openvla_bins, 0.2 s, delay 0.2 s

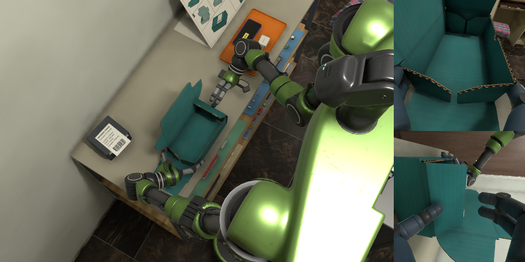R 62 -99 1550, -54 82 -17, 1 -20 -98, 50, tips 0 -32 133, 12 35 135, -12 35 135. L -46 82 1565, 45 -62 65, 88 42 -20, 126, tips 0 73 143, 12 -75 143, -12 -75 143. Base. Camera 2325, -5 -36 -93

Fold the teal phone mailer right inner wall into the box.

127 133 135 143 135 128 30 128 134 123 128 122 124 128 122 124 128 128 128 128 128 128 235 128 128 128 128 128 128 128 128 128 128 128 128
